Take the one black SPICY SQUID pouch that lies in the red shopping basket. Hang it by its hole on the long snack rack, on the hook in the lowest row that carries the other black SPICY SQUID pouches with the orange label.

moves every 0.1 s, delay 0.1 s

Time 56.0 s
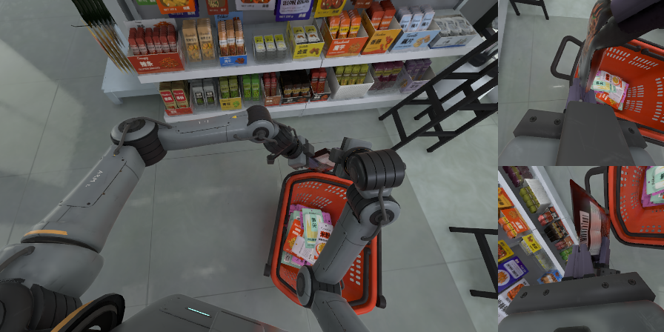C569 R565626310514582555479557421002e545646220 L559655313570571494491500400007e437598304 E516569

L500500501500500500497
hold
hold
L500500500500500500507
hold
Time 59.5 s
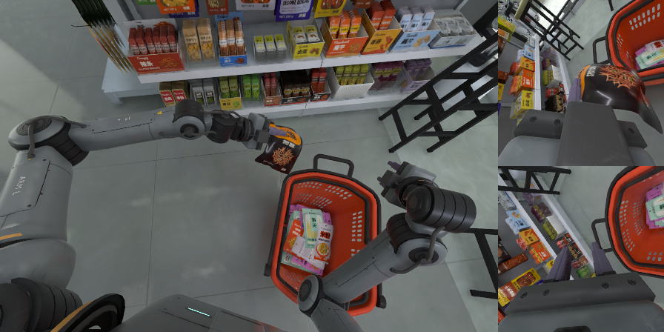C569 R598625294529577557465564432040e547649212 L527632329586548518471574439006e395589298 E516569

L484483511518504497500
L483483511518503498500
L483483511518503498500
L483483512519503498500
L483483511519502499500
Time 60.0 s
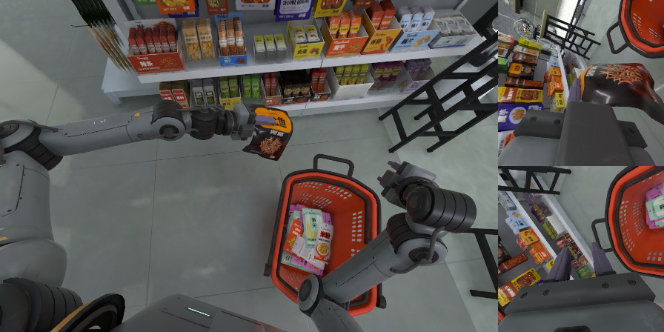C569 R598625294529577557465564432040e547649212 L518623335589537527471591470006e385585293 E516569

L483483511519502499500
L483484512519502499500
L483484511518501500500
L483483511518500500500
L483483511519500500500
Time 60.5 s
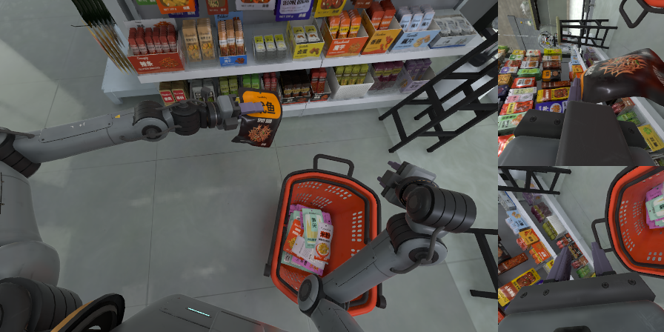C569 R598625294529577557465564432040e547649212 L509615341590526534471596502006e377583288 E516569

L482484511519500500500
L483483511519499500500e489494491
L483483511519499501500e491494492
L483483511518498501500e492496492
L482483512518498501500e492496492
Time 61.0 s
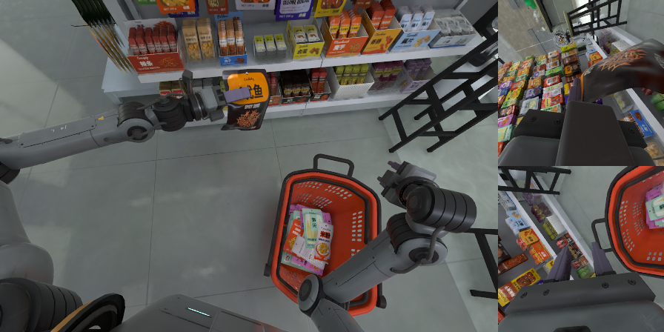C569 R598625294529577557465564432040e547649213 L499604347590512542470587539006e371580283 E516569

L482484511519497502500
L482483511519497502500
L482483511518497502500
L482483511518496502500
L483483511518495502500
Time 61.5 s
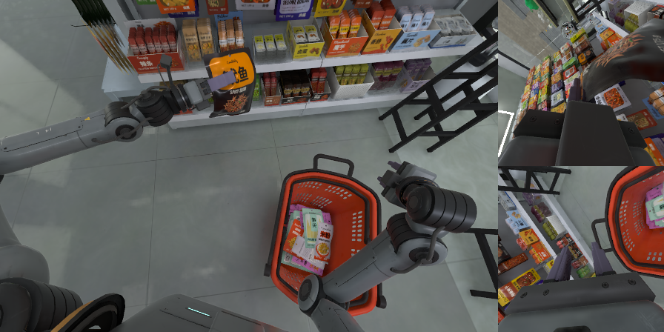C569 R598625294529577557465564432040e547649213 L489595353587499549464567565006e367579278 E516569

L483484511518495502500
L482484511518495503500
L482483511518494503500
L482483510518494503500
L482483510517494503500
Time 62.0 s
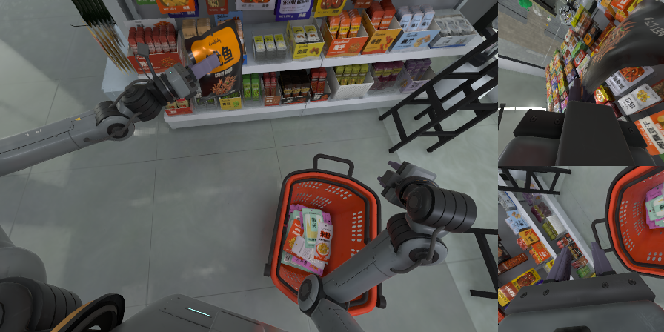C569 R598625294529577557465564432040e547649213 L479586359583486554454540580006e364578275 E516569

L482483511517493503500
L483485510516493503500
L484486509514493503500
L487488508512494503500
L490490506510496502500
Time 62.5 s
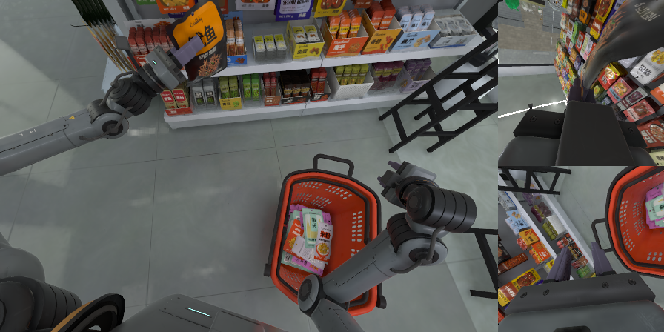C569 R598625294529577557465564432040e547649213 L469578365577474558442511581006e363577274 E516569

L494493504507497501500
L497496502504498501500
L498498501
hold
hold
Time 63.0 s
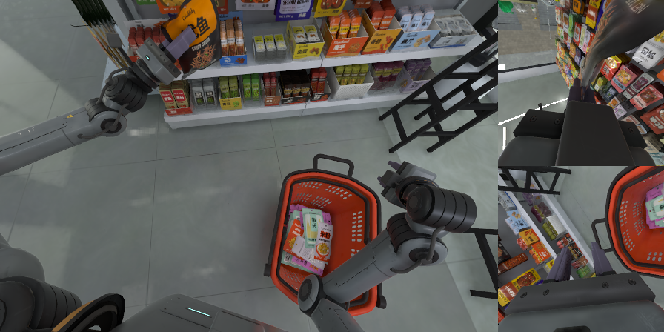C569 R598625294529577557465564432040e547649212 L466575367575469559438500579006e363577273 E516569

hold
hold
E501486
E504459
E507425
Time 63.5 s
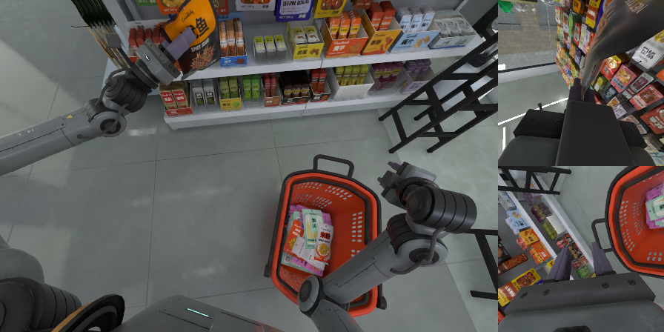C569 R598625294529577557465564432040e547649212 L466575367575469559438500579006e363577273 E516568

E510397
E511381
E511384
E509403
E506437
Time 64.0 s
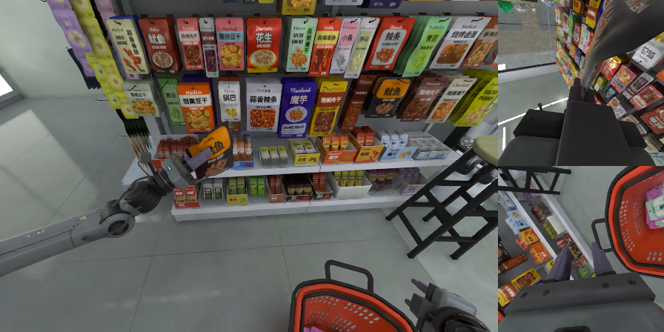C542 R600632282531577556463564433040e546656203 L471582360577469556441500581006e364585271 E519538

hold
hold
hold
hold
hold
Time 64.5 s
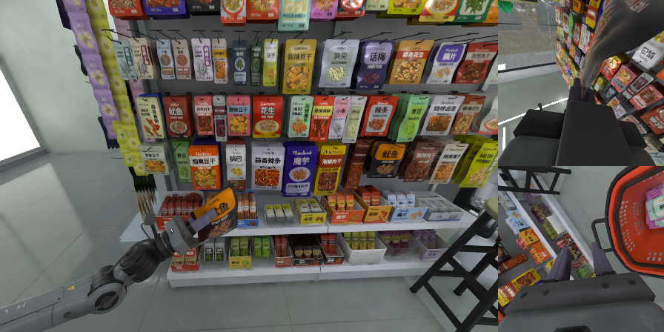C526 R603640278532577556461564434040e547663200 L474589358578469555443500582006e366592270 E520526

hold
hold
hold
hold
hold
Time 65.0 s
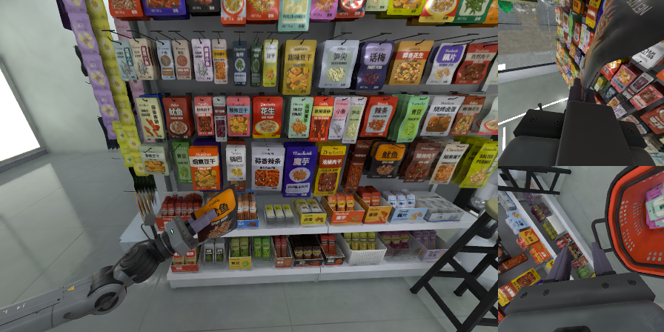C526 R603640278532577556461564434040e547663200 L474589358578469555443500582006e366592270 E520526

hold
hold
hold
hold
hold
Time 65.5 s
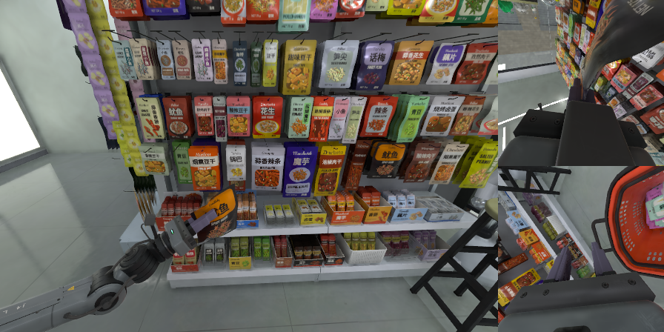C526 R603640278532577556461564434040e547663200 L474589358578469555443500582006e366592270 E520526

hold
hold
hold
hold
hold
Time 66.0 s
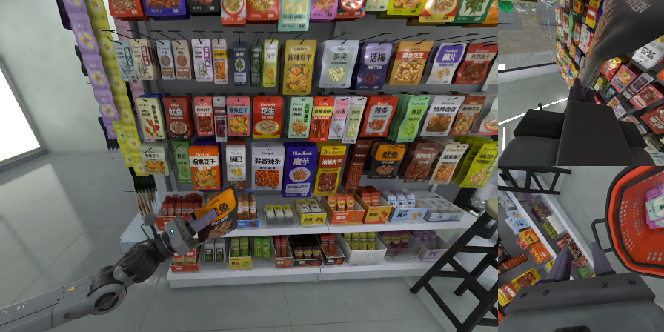C526 R603640278532577556461564434040e547663200 L474589358578469555443500582006e366592270 E520526

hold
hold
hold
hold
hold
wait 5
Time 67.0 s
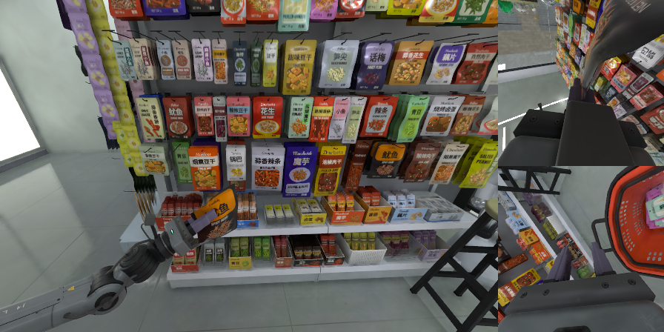C526 R603640278532577556461564434040e547663200 L474589358578469555443500582006e366592270 E520526

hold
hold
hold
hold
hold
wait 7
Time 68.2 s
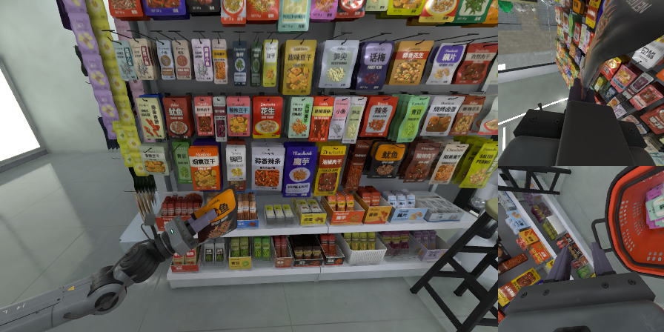C526 R603640278532577556461564434040e547663200 L474589358578469555443500582006e366592270 E520526

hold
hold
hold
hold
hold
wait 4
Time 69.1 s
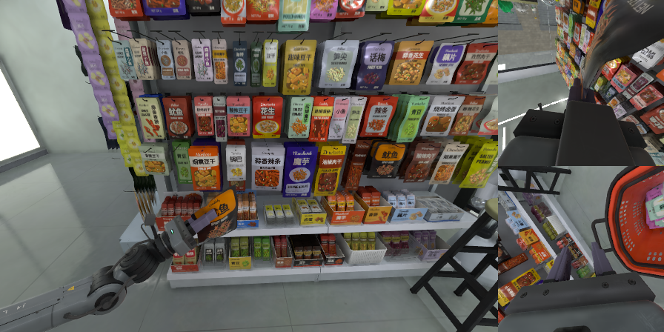C526 R603640278532577556461564434040e547663200 L474589358578469555443500582006e366592270 E520526

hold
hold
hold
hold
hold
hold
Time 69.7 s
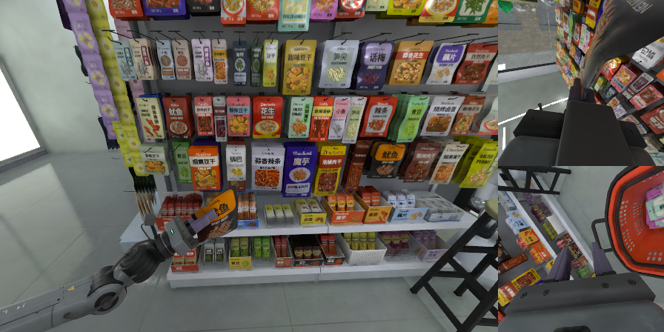C526 R603640278532577556461564434040e547663200 L474589358578469555443500582006e366592270 E520526

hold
B503498499
B509494497
B515489494
L504498503 B521484492
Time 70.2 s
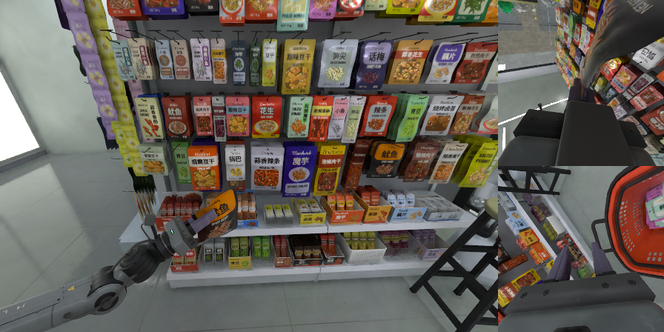C526 R603640278532577555461564434040e548663200 L475589358578470555443500582006e368592272 E520526

B526480490
B531477488
B535474486
B539470484
B544467482
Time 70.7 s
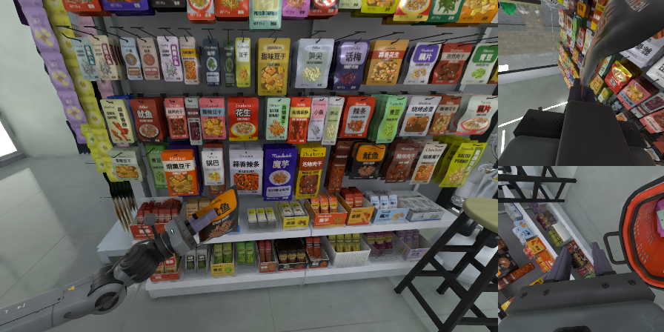C525 R602638279532577556462564434040e549661202 L473587359578469555442500582006e368590273 E520526

B547465481
B550463480
B553460479
B554459479
B555458478
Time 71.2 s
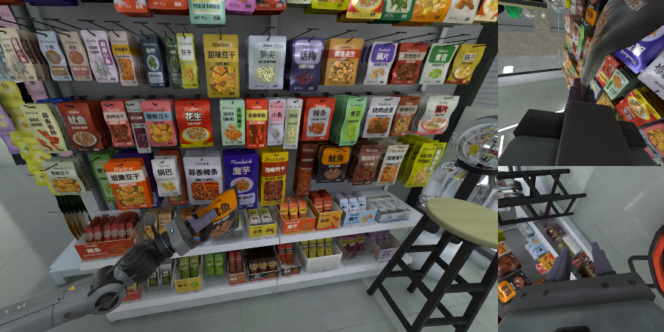C526 R607640281533577555461564434040e550663204 L479589363579469554444500583006e370592277 E520526

B556457477
B557457477
B556458478
B555458478
B553460479
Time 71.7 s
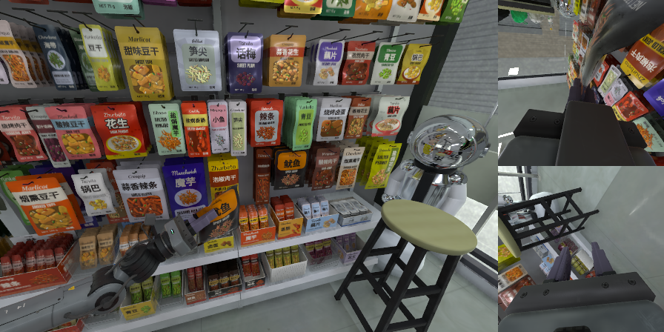C525 R605642279533577555460564435040e547665201 L478591362579469553444500583006e368594276 E520526

B551462480
B548464481
B545466482
B541469484
B537472485
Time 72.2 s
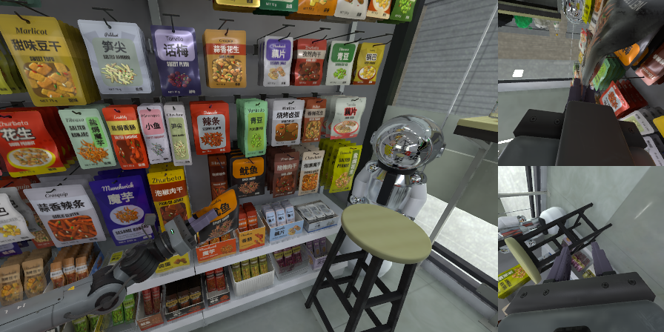C526 R603637279533577555460564435040e545661202 L477586362579469553444500583006e366589277 E520526

B533475487
B528479489
B523483491
B517488493
B511491495
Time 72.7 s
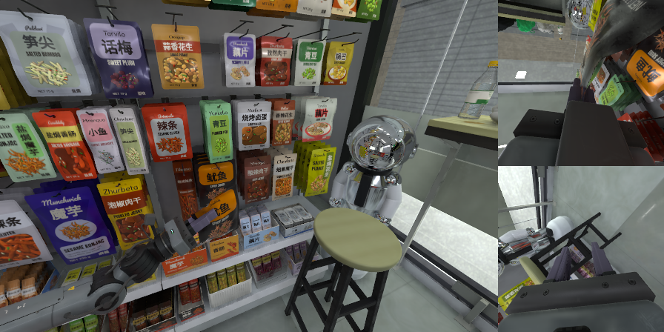C525 R602638279533577555461564434040e546662201 L474588360578469554443500582006e366591274 E520526

R497501499 B505495498
hold
hold
hold
hold
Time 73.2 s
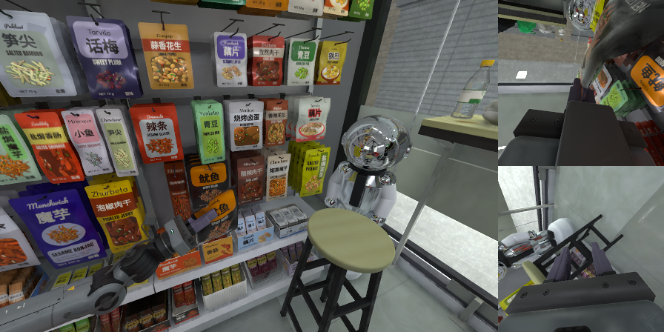C526 R603639279533577555461564434040e547663201 L476589360578469554443500582006e367592273 E520526

hold
hold
hold
hold
hold
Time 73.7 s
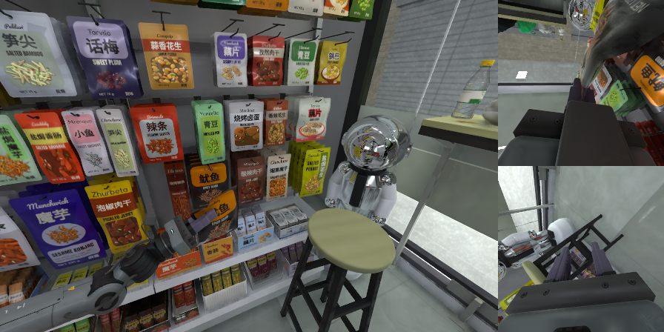C526 R603639279533577555461564434040e547663201 L476589360578469554443500582006e367592273 E520526

hold
hold
hold
L500499502
L499499505499501499500
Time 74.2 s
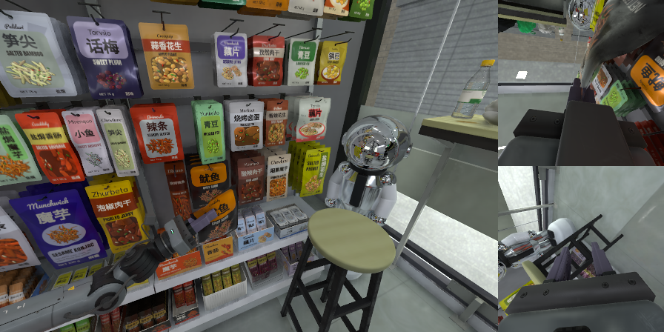C526 R603639279533577555461564434040e547663201 L476589360578469554443500582006e367592273 E520526

L499497510
L499496515498502499500
L499496519497503498500
L498495522496503497500
L498495523496503497500
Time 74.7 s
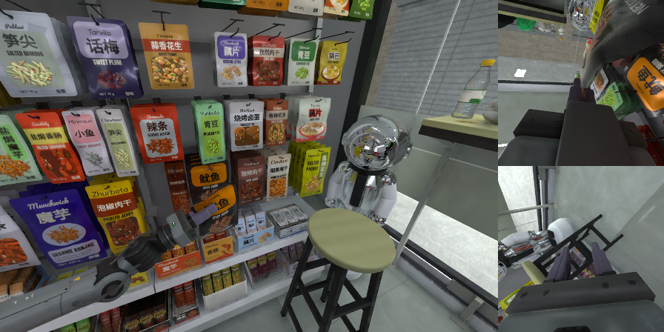C526 R603639279533577555461564434040e547663201 L475588366579470553446504584006e369592276 E520526

L498494524496503497500
L498495524496503498500
L498495523496502498500
L498495520497502498500
L499496516498502498500
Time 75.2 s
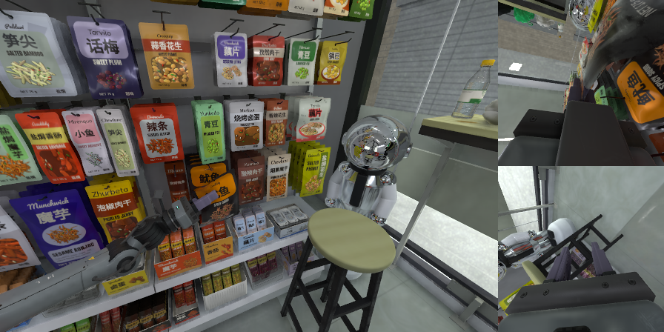C526 R603639279533577555461564434040e547663201 L474585379581470551451514586006e375594281 E520526

L499497511498501498500
L499498506
L499499503
hold
hold
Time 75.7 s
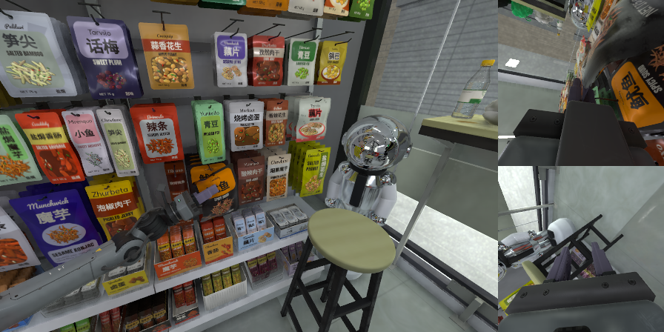C526 R603639279533577555461564434040e547663201 L473584384581470550453517587006e378594284 E520526

hold
hold
L500499500500501500500
hold
hold
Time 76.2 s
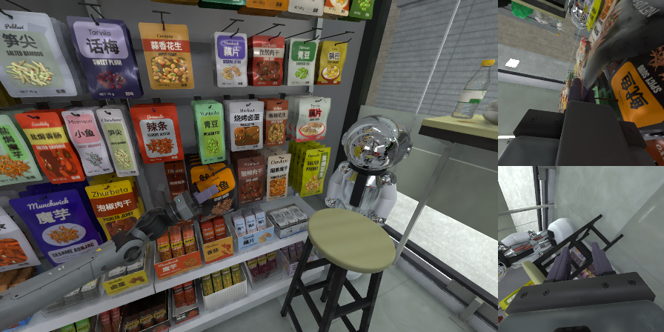C526 R603639279533577555461564434040e547663201 L473584384581470550454517587006e378594284 E520526

L501500500
hold
hold
hold
hold
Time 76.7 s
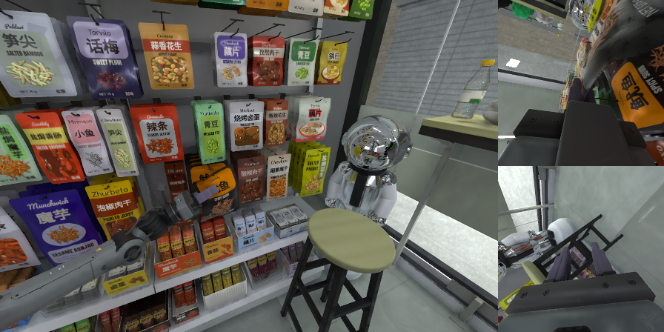C526 R603639279532577555461564434040e547663201 L474584384582470549454517587006e378594284 E520526

hold
hold
hold
hold
hold
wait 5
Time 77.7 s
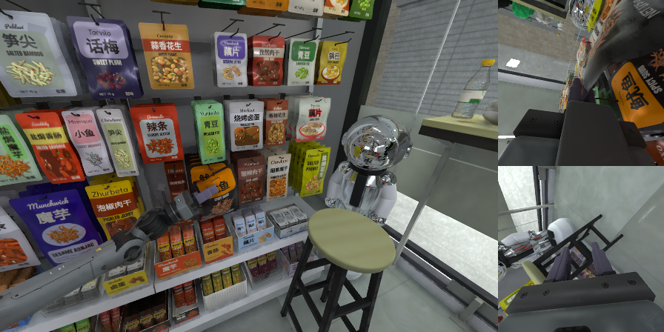C526 R603639279533577555461564434040e547663201 L474584384582470549454517587006e378594284 E520526

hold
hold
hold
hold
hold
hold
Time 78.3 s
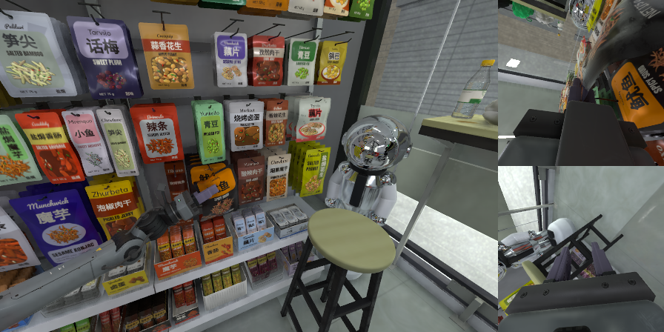C526 R603639279532577555461564434040e547663201 L474584384582470549454517587006e378594284 E520526

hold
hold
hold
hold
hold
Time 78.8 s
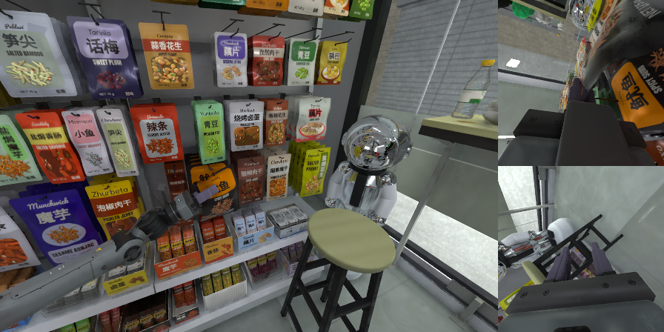C526 R603639279532577555461564434040e547663201 L474584384582470549454517587006e378594284 E520526

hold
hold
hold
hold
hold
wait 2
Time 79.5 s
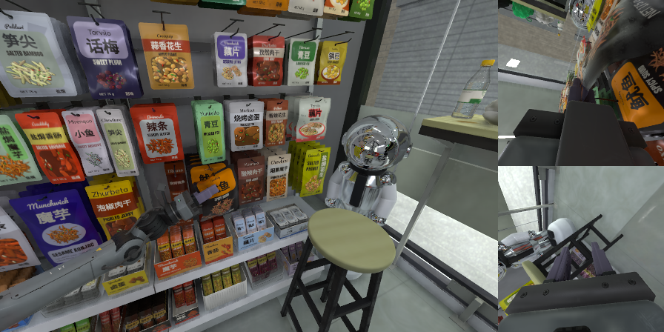C526 R603639279532577555461564434040e547663201 L474584384582470549454517587006e378594284 E520526

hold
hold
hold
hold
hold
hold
